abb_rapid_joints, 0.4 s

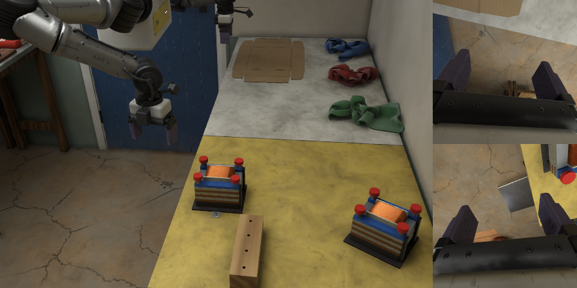R joints 52 120 -88 141 76 -57 130, 168 -486 199, 0 0 -100, 97 -24 0, 94. L joints -19 62 8 144 64 -104 44, 263 365 179, 0 0 -100, 0 -100 0, 94. Torso joints 403. Base. Camera 488 -1437 793, -13 83 -54, 99 13 -4
T_ROB_R: MoveAbsJ [52.4,119.6,-88.3,141.0,76.0,-56.5,130.0], vmax, fine, tool0;
T_ROB_R: g_MoveTo 93.6;
T_ROB_L: MoveAbsJ [-18.5,61.7,7.7,143.8,63.7,-104.1,44.0], vmax, fine, tool0;
T_ROB_L: g_MoveTo 94.0;
Set_torso [402.9];
Set_base [0.0,0.0,0.0];

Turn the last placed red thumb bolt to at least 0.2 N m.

Stop;
